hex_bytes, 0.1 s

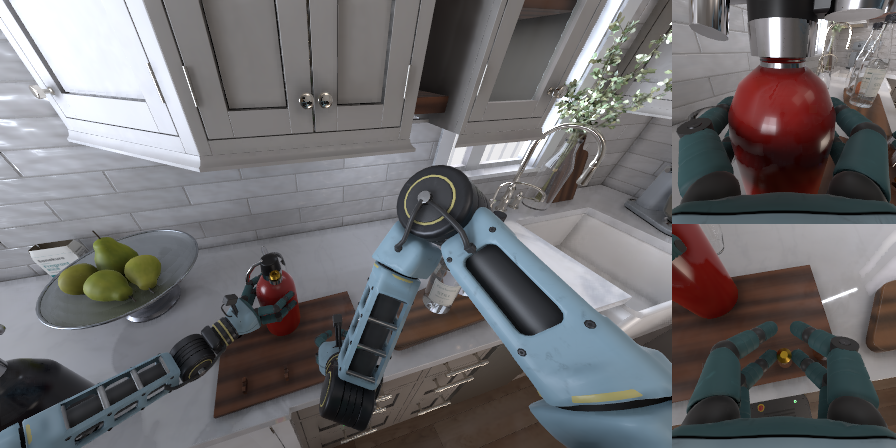R 0 561 271, -7 71 70, 99 0 10, 12, tips 18 -14 131, 19 14 131, -19 16 132, -19 -15 132. L -157 501 379, 64 0 77, 77 0 -64, 88, tips 19 50 132, 19 -55 132, -19 -58 131, -19 53 132. Base. Camera 664, 0 60 80, 100 0 0

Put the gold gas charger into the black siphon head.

91677477383B7FD7C5E3C800800800800800800800800800800800800801803803800800800573800800800800800800800800800800800800800800800
